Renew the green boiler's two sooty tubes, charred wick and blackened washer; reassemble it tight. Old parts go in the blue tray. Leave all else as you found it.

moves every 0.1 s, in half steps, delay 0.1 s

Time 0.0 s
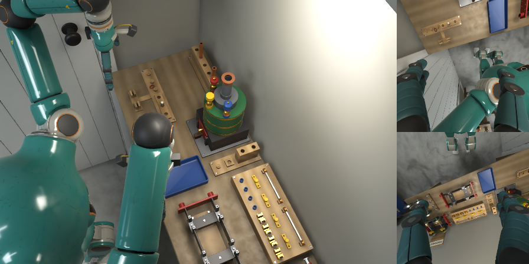C561 R479720337499600499494501600126t500425646i512574647m488574647e465690270 L440725426501600500506500400126t500575645i512426647m488426647e380705451

hold
R498494499e510506503 L500494500
R497480500e527512508 L497482500e499486504
R497464500500500497500e530504513 L496466499500500497500e497470508
R496450499e516484512 L496452499e498458509
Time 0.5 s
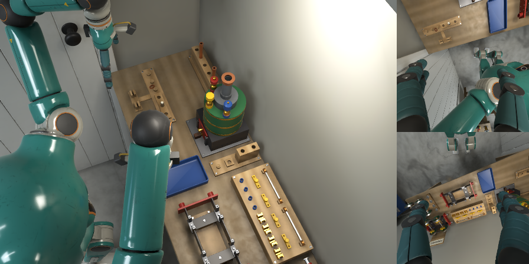C561 R479717337500600499494501600126t500425646i512574647m488574647e468691271 L439722426501600500506500400126t500575645i512426647m488426647e380703451

R496442499e497464510 L496444499e502454507
R496444499500500500500e488456506 L497446500501500498500e502454507
R497454500e486456502 L497456500e501458511
R497456500501500498500e484456500 L497458500e501458511
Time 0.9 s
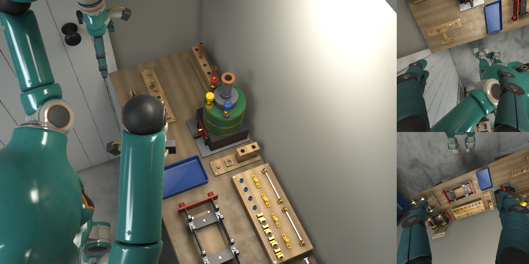C561 R477705337501600499494501600126t500425646i512574647m488574647e468684273 L438710426503600501506500400126t500575645i512426647m488426647e380693452

R499460502e482456501 L500460500e503458512
R500464500500500500500e480460502 L500462500e504460514
R506470499e479464504 L503468500e509464515
R510480500499500502500e480468502 L509478502499500502500e503462510
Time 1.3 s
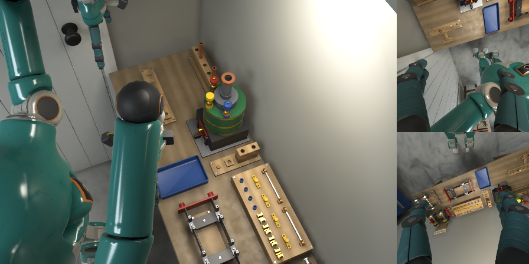C561 R477696337502600500494501600126t500425646i512574647m488574647e465675273 L438701426503600501506501400126t500575645i512426647m488426647e380684455

R512500501499500504500e490486503 L512494501499500504500e505472504
R510508500 L509504502e508492503
hold
hold
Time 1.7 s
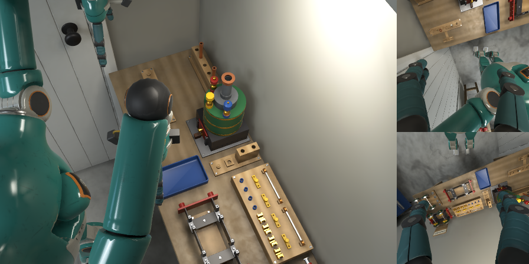C561 R479696337499600499494501600126t500425646i512574647m488574647e462671274 L440701427500600500506500400126t500575645i512426647m488426647e382678456

hold
R494494501500500500500 E500548
hold
hold
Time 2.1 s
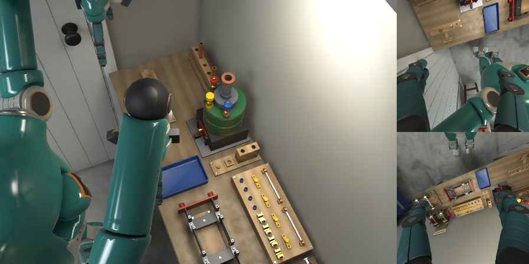C561 R479695337499600499494501600126t500425646i512574647m488574647e462671274 L440700427501600500506500400126t500575645i512426647m488426647e382679456

hold
hold
hold
hold
